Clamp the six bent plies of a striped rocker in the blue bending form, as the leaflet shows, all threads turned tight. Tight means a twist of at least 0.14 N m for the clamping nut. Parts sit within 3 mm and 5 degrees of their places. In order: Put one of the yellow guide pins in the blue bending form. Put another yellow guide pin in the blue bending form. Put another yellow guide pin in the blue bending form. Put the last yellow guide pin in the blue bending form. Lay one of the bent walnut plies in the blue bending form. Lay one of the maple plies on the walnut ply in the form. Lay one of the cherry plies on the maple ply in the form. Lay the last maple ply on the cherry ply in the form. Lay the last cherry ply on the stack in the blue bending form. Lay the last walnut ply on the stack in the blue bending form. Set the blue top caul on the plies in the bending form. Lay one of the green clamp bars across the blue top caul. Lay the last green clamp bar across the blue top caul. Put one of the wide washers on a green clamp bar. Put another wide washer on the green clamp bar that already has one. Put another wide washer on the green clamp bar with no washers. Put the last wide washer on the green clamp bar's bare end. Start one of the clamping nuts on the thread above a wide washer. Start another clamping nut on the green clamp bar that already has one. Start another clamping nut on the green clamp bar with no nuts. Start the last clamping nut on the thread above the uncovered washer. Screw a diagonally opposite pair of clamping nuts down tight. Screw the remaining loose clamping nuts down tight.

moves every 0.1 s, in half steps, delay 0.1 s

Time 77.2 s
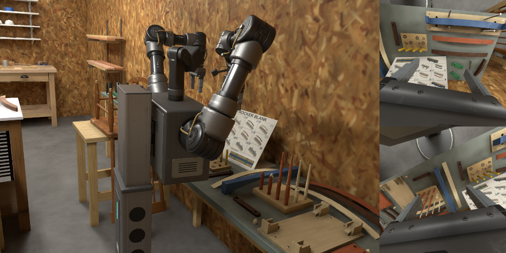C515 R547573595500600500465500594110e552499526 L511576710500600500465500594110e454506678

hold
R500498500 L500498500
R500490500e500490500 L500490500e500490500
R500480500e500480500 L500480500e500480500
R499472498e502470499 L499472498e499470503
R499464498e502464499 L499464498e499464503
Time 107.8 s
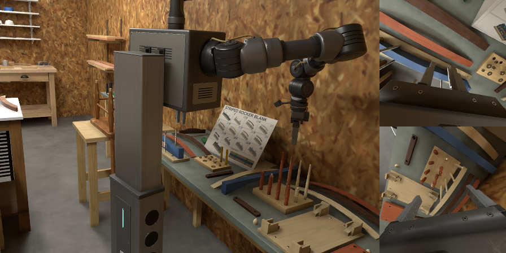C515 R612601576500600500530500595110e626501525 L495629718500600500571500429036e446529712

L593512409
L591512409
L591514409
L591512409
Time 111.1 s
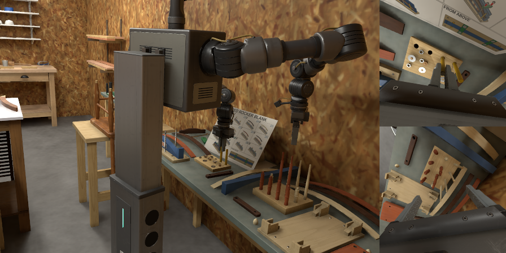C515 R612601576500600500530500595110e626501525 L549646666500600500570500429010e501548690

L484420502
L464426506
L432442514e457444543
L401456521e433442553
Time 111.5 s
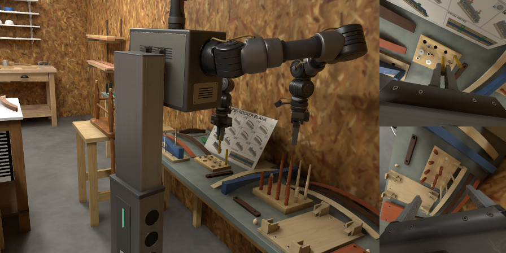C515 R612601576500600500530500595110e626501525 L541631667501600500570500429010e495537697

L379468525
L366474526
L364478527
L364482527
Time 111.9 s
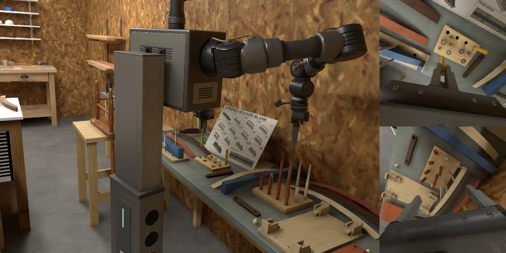C515 R612601576500600500530500595110e626501525 L515625672501600500570499429010e473531708

L364492527
L370506526e369496516
L390524521
L414540516
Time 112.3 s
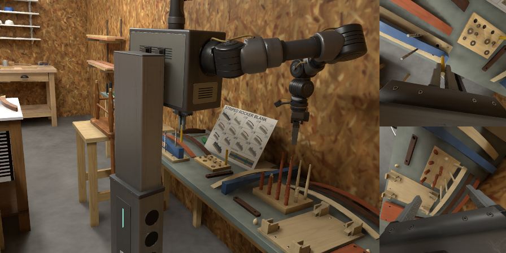C515 R612601576500600500530500595110e626501525 L488626678501600500570499429010e446530712

L450554509
L478556505501500502500
L496536501
hold
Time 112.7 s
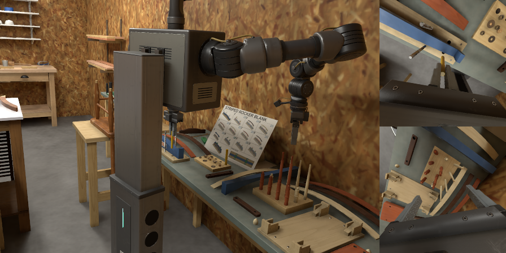C515 R612601576500600500530500595110e626501525 L481636679500600500570500429010e439536711

hold
hold
hold
L503516501
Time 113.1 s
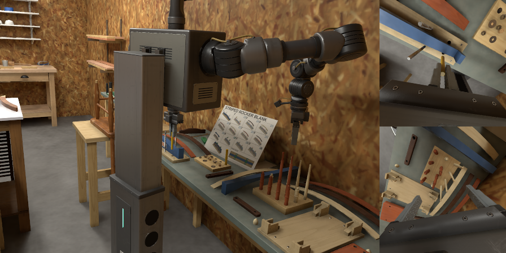C515 R612601576500600500530500595110e626501525 L481636679500600500570500429010e439536711

L505532502
L506538504
L503536503
L503530501
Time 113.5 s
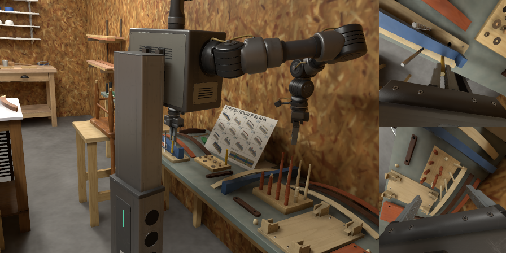C515 R612601576500600500530500595110e626501525 L482643679500600500570500429010e440541710

L500526500
L500524500
L500522500
L501516502
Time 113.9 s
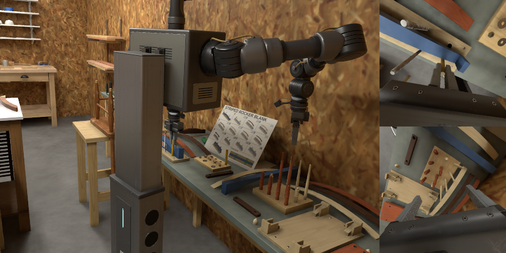C515 R612601576500600500530500595110e626501525 L483648679500600500570500429010e440544709

hold
L498500501
hold
hold
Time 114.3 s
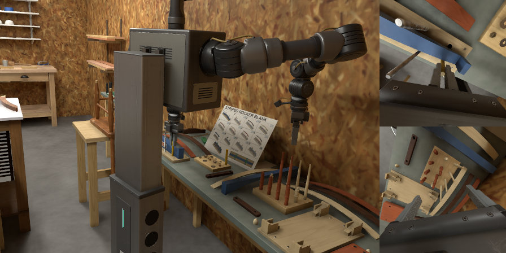C515 R612601576500600500530500595110e626501525 L482649679500600500570500429010e440545709

L500500500502500499526
hold
hold
L500500500
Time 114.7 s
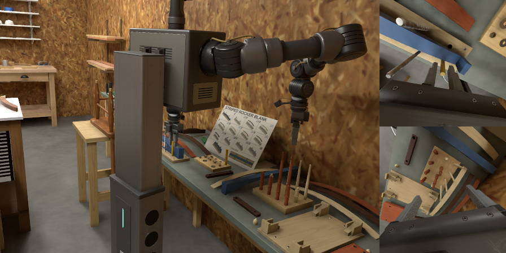C515 R612601576500600500530500595110e626501525 L482649679500600500570500429036e440545709

hold
hold
L500484500
L500456500
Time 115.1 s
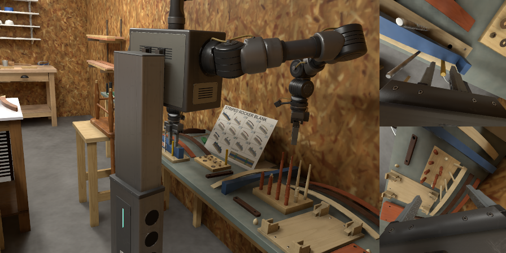C515 R612601576500600500530500595110e626501525 L483648679500600500570500429036e440544709

L506442498
L517448493
L542462485
L576476476
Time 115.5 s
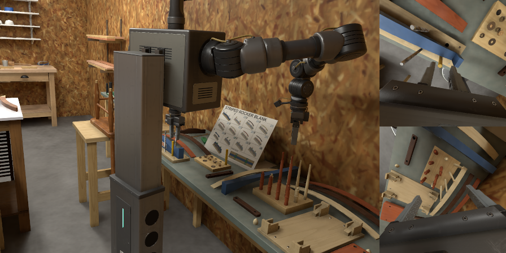C515 R611601576500600500530500595110e626501525 L486637678501600500570500429036e444539711

L603486467
L616494462
L622496459e631504473
L622498459e626502464
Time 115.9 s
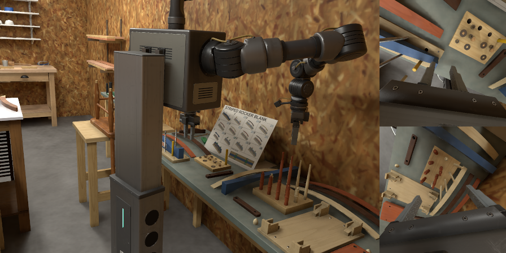C515 R612601576500600500530500595110e626501525 L510635671500600500570500429036e469540707

L622498459e618504456
L622498459e610502451
L622500459
L622504459
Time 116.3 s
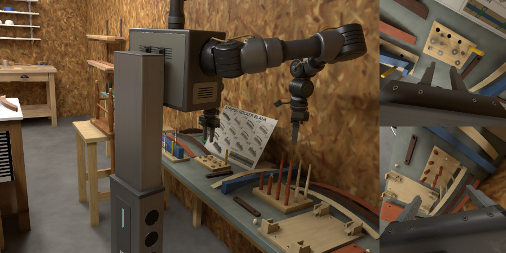C515 R612601576500600500530500595110e626501525 L536635662500600500570500429036e494541697

L606506464
L583506471
L553504483
L521502494
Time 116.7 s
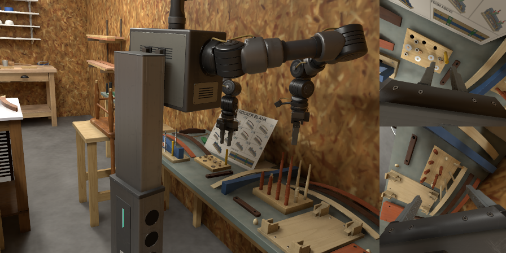C515 R612601576500600500530500595110e626501525 L554636656500600500570500429036e508542686

hold
L498500501
hold
L500502500
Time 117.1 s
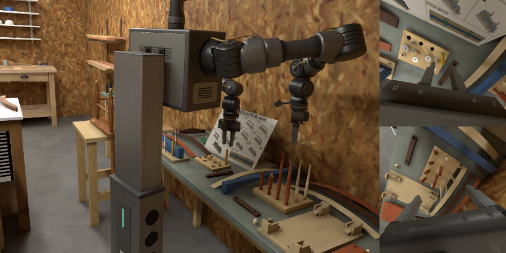C515 R612601576500600500530500595110e626501525 L554636656500600500570500429036e508542685

L500514500498502501500
L498530501
L498540501
L498542501
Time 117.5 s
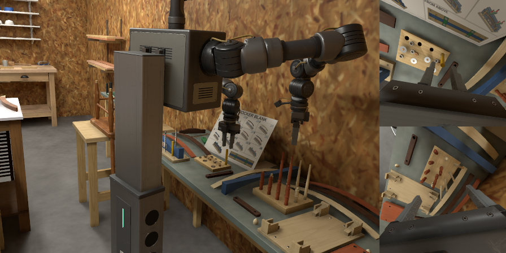C515 R612601576500600500530500595110e626501525 L554642656500600499570500428036e508545684

L500538500
L500532500
L500518500
hold
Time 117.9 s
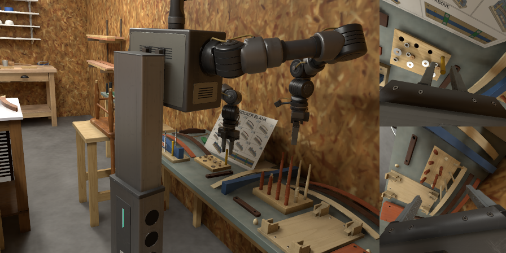C515 R612601576500600500530500595110e626501525 L554648656500600499570500428036e508550682

hold
hold
L500500500500500500464
hold
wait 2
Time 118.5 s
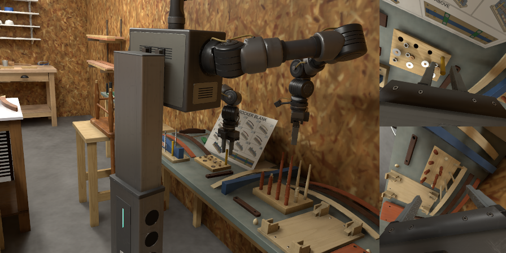C515 R612601576500600500530500595110e626501525 L554648656500600500570500428024e508550682

hold
hold
L498482501
L498450501
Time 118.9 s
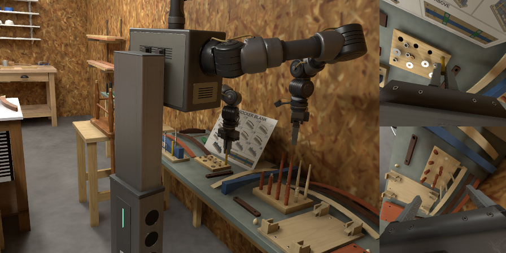C515 R612601576500600500530500595110e626501525 L554648656500600500570500428010e508549683

L493426505
L478420511
L453434521e465448547
L424452537e446442559
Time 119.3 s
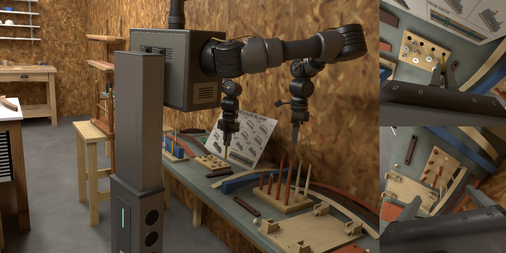C515 R612601576500600500530500595110e626501525 L551634657500600500570500428010e504539690

L399468549e423450566
L382478556
L375484559
L373488560
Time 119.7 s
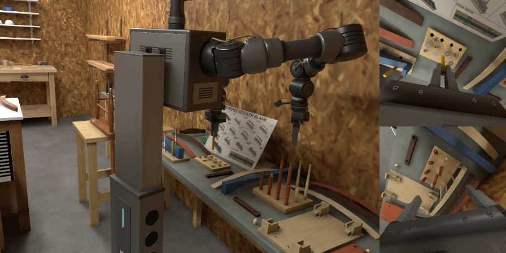C515 R612601576500600500530500595110e626501525 L530627668500600500570499428010e484531704

L377490558
L379492558
L390504553e378490523
L410522543e399506511
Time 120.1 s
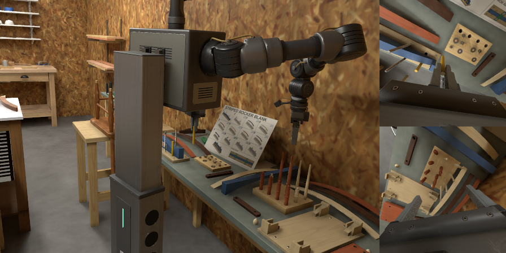C515 R612601576500600500530500595110e626501525 L504625680500600500570499428010e456529712

L440540528e432524502
L469554515e466536496
L491546506
L500524500
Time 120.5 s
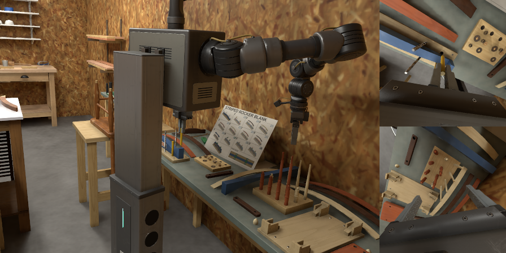C515 R611601576500600500530500595110e626501525 L493634685500600499570500428010e447535712

L502504499502498499500
hold
L497500499500500500500
L500500500
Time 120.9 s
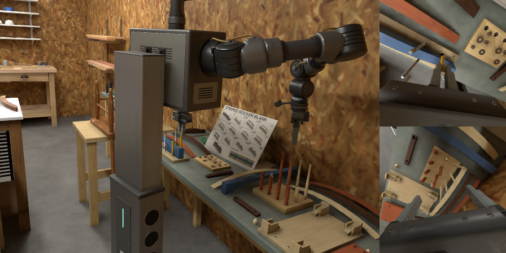C515 R612601576500600500530500595110e626501525 L493636685500600500570500429010e447535711

L500502500
L500514500
L497530499
L495538498
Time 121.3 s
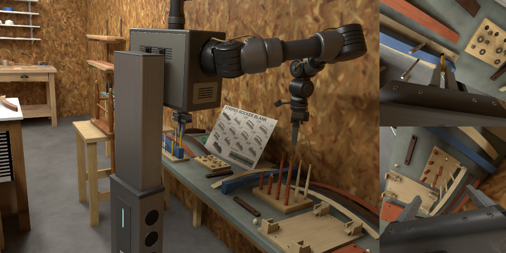C515 R612601576500600500530500595110e626501525 L493638685500600500570500429010e448537711

L496536500
L497532499
L497528499
L500524500
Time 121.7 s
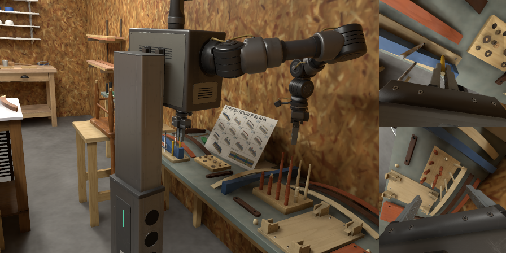C515 R612601576500600500530500595110e626501525 L492645685500600500570500429010e448542710

L498522501
L500514500
hold
hold
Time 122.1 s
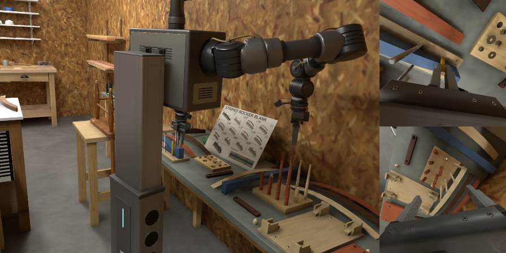C515 R612601576500600500530500595110e626501525 L492649685500600500570500429010e448544710

hold
R500500500500500500460 L498500501500500500520
R500500500500500500460
R500500500500500500460
R500500500500500500460
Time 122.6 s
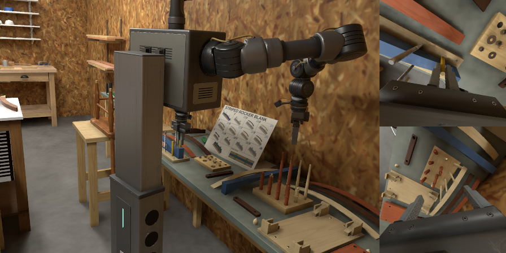C515 R612601576500600500530500595084e626501525 L492649685500600499570500429028e448544710

R500500500500500500471
L502500499
hold
hold
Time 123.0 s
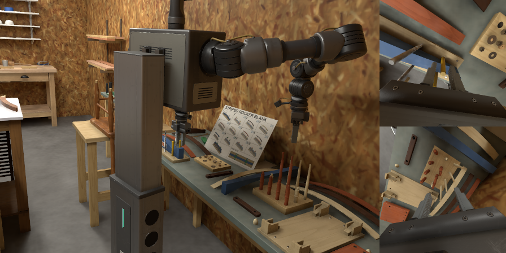C515 R612601576500600500530500595055e626501525 L492649685500600500570500429030e448544710

R509506507500508500500 L500484500
R529518518500520500500 L500456500
R552532533500532500500 L507428501
R574546544500544500500 L517410506
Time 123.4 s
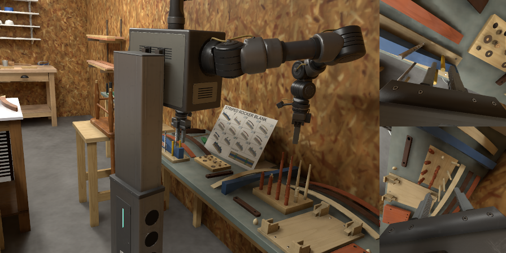C515 R618605580500600500542500591055e627504528 L492640685500600500570500429030e447539711

R582558549502550499500 L531398513e515432511
R582568549502550499500 L542392518e525426509
R574578545502546499500 L548388517e533418506
R563588537500538500500 L548392517e535412501
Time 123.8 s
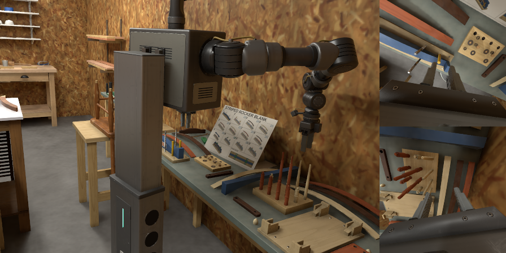C515 R634619590499600500571501571055e626515539 L500618688500600500570500429030e451524713

R552598533499534498500 L544400517e532408498
R547602531501530497500 L533422513e527424493
R540594525501524497500 L523450508e517452495
R532572520501518497500 Le507480497
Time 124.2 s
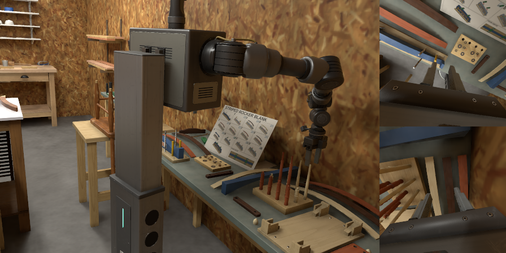C515 R644639596499600499584501554055e622532552 L508602691500600500570500429030e456509712

R519544514501512497500
R506520504
R503502501
L499498498
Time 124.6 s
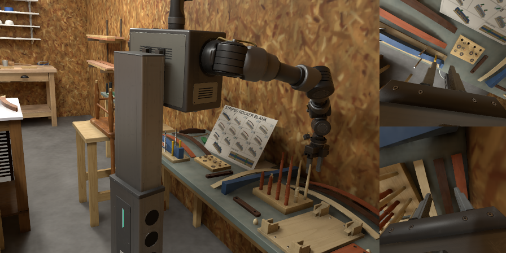C515 R647645598500600500587500549055e620538556 L508601691500600500570500429030e456508712

hold
hold
hold
R511504480500500500488
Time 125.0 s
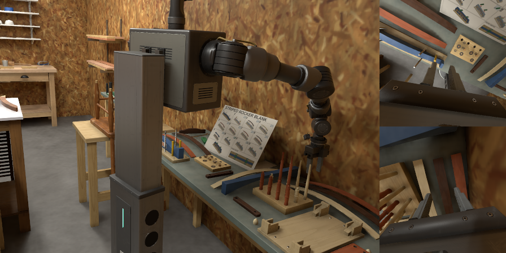C515 R647645598500600500587500549055e620538555 L508601691500600500570500429030e456508712

R525510455
R539516430500502500500
R547518418
R547526418
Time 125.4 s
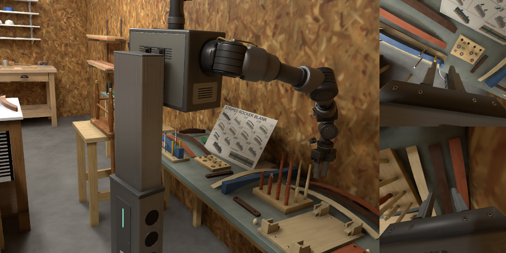C515 R654648585500600500588500548043e622539548 L508601691500600500570500429030e456508712

R542532423e501532461
R539534430
R535536436
R529534449
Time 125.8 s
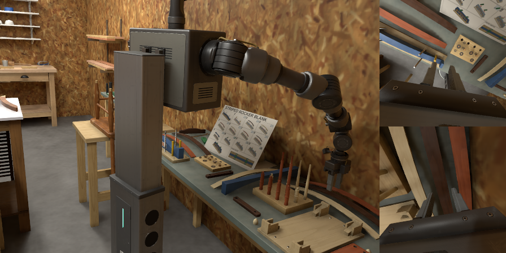C515 R663655570500600500588500548043e622546542 L508601691500600500570500429030e456508712

R520528464
R511516480
R504506494
hold
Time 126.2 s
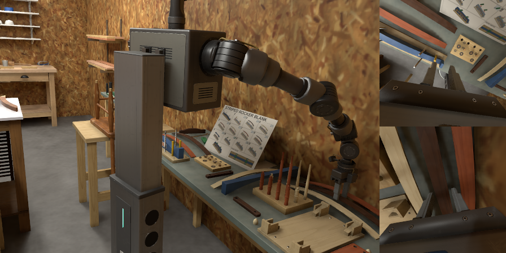C515 R666659565500600500587500548043e620550542 L508601691500600500570500429030e456508712

hold
hold
R499500498500500500460
R499500498500500500460
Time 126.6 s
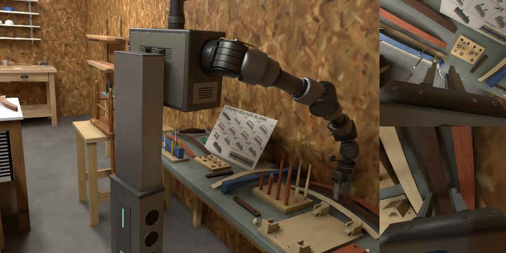C515 R665659565500600500587500548043e620550542 L508601691500600500570500429030e456508712

R500498500500500500460
R500498500500500500460
R500500500500500500490
R500500500500500500490
R500482500500500500490
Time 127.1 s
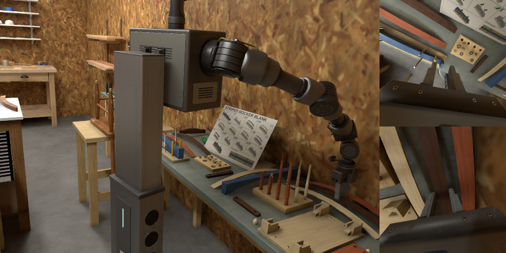C515 R665659565500600500587500548031e620550542 L508601691500600500570500429030e456508712

R500450500
R493414505500502500500
R478390511501504502500
R459384521501508502500
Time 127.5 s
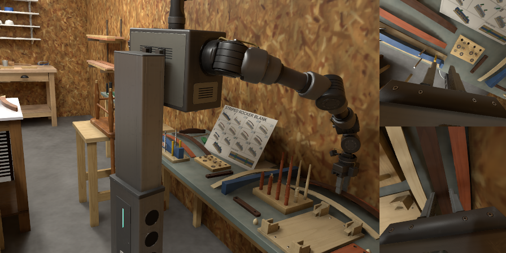C515 R665646566501600500588500548031e626536533 L508601691500600500570500429030e456508712

R438390534501514502500
R422398542500518500500
R417402546498518501500
R415404547499518503500
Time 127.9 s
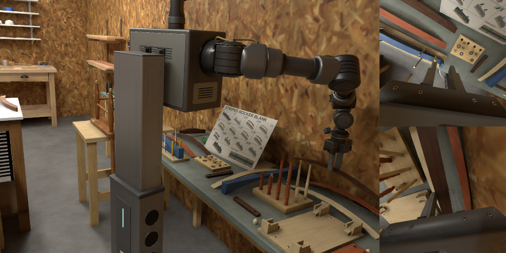C515 R651624573501600501592499538031e628521525 L508601691500600500570500429030e456508712

R415406547499518503500
R415406547501518502500
R415406547501518502500e493432526
R425416543499518503500e490426534
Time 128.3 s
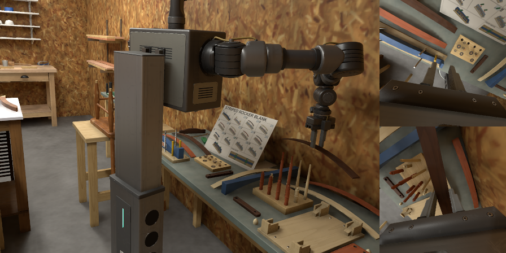C515 R634604583501600501596499526031e627509527 L508601691500600500570500429030e456508712

R438432534498514501500e487434538
R460456523498508501500e489452526
R480480510
hold
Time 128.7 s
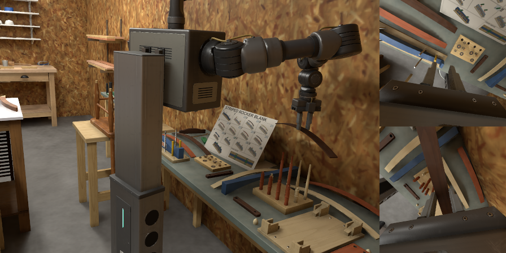C515 R623591589501600500598499518031e625499532 L508601691500600500570500429030e456508712

R502500499501502502500
hold
R500500500500500500500
hold
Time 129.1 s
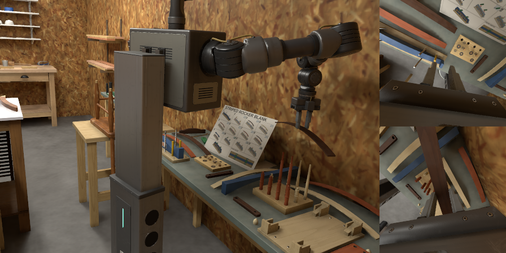C515 R623591589500600500598500517031e625499532 L508601691500600500570500429030e456508712

B500500504
B500500512
B500500521
R499498503 B500500528
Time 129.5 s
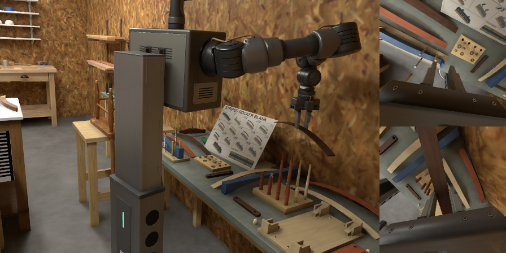C515 R622591592500600500598500520031e626499537 L505601691500600500572500430030e451508711

R497498503 L496502501 B500500536
B500500543
R496498501 L496500501 B500500550
B500500556
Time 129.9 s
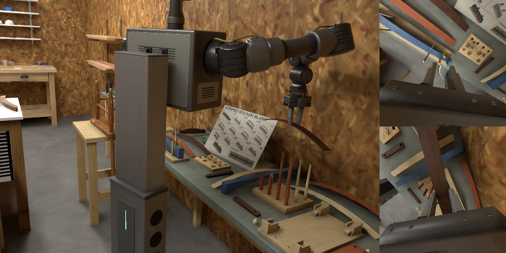C515 R617591609500600500595500531031e628499557 L489601694500600500579500439030e432508707

B500500562
R498500501 L497500499 B500500567
B500500570
B500500575
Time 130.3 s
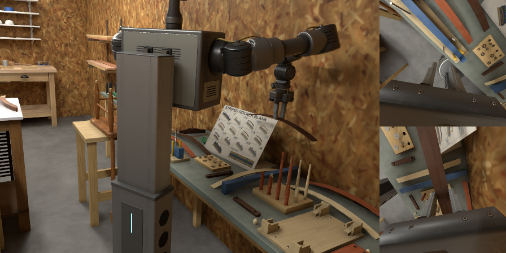C515 R604591636500600500587500549031e625499588 L462601694500600500590500456030e403508694

R500498500 B500500578
R500498500 B500500581
B500500580
B500500582
